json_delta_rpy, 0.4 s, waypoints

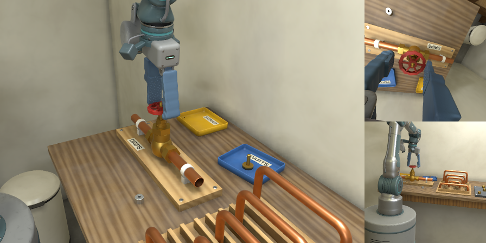R 463 -17 148, 1 14 -99, 2 99 14, 67. Camera 164 -662 458, 44 77 -46, 87 -49 0

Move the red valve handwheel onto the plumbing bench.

{"arm": {"position": {"x": 0.6, "y": -0.7, "z": -1.1}, "rotation": {"roll": -0.1, "pitch": 0.0, "yaw": 0.0}, "grip": 0.58}}
